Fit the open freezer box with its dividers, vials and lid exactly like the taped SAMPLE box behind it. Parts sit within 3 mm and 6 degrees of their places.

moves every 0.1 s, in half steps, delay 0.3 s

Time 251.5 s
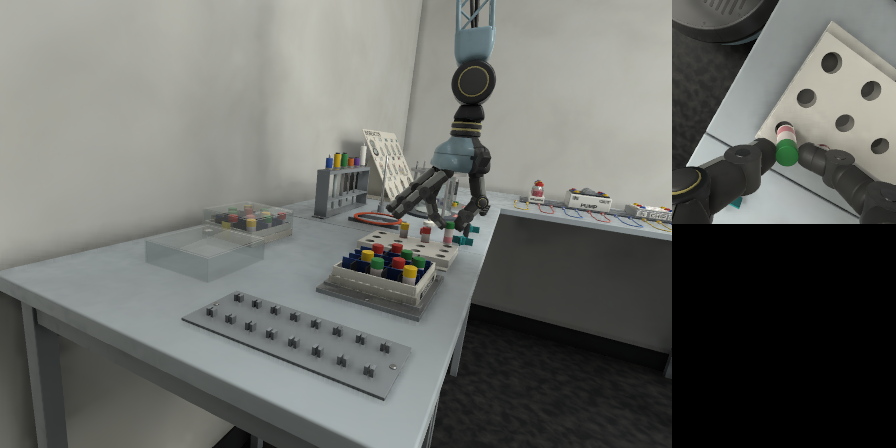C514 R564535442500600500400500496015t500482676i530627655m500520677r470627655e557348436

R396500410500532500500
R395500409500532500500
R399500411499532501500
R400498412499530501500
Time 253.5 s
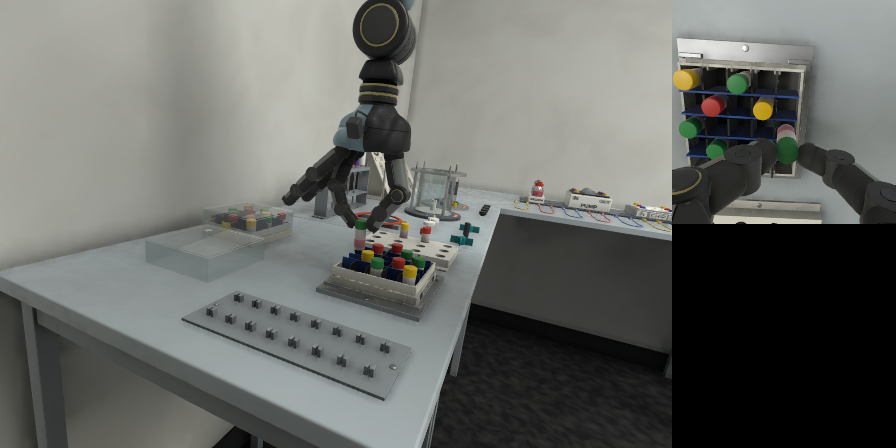C514 R513532397499600499410499545015t500483676i530627655m500520677r470627655e527348394

R499526499
R501534499
R501534501500502500500
R501532501
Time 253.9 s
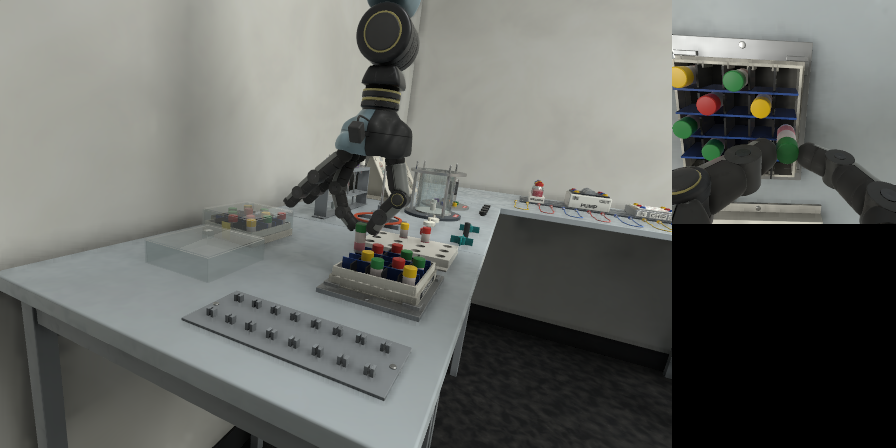C514 R513535398497600498411498545015t500483676i530627655m500520677r470627655e527351398

R497522500
R500512500
hold
hold
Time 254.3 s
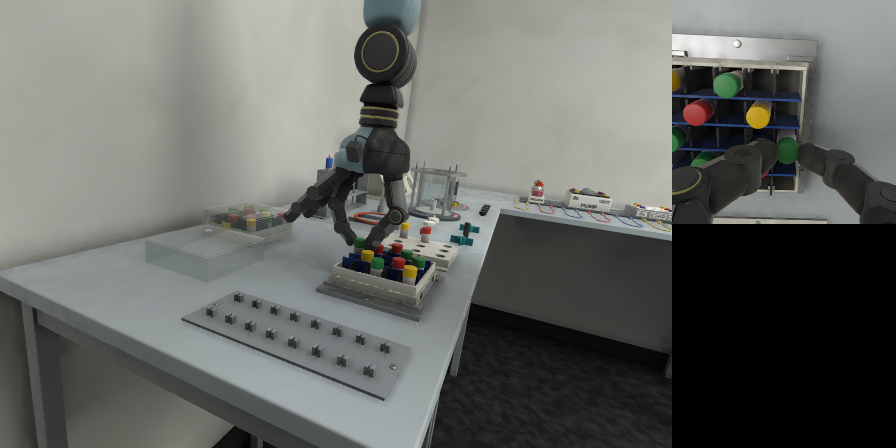C514 R513541399497600498411498546015t500483676i530627655m500520677r470627655e525358399

hold
Rt500496500m500502500
Rt500497499
R500500500
